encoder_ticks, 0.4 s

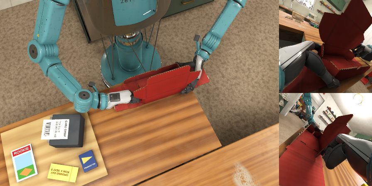R joints 28 39 -27 93 106 -56 -72, 483 -142 32, 15 52 -84, 22 81 54, 0, tips 21 44 80, 18 48 124, 6 44 74. L joints 50 52 -84 103 65 9 62, 453 72 23, -7 -92 -37, -100 9 -3, 96, tips 16 21 118, 22 -115 119, 5 -110 124. Torso joints 268. Base. Camera 784 -237 930, -34 13 -93, 37 93 -1
2367,2491,1743,3101,3251,1408,1231,0,21,44,80,18,48,124,6,44,74,2613,2645,1090,3218,2791,2147,2748,96,16,21,118,22,-115,119,5,-110,124,268,0,0,2048

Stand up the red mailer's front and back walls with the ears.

2272,2522,1729,3259,3120,1605,1396,0,21,44,80,17,48,124,6,44,74,2607,2644,1097,3218,2795,2143,2743,96,16,12,122,20,-108,122,5,-104,125,268,0,0,2048
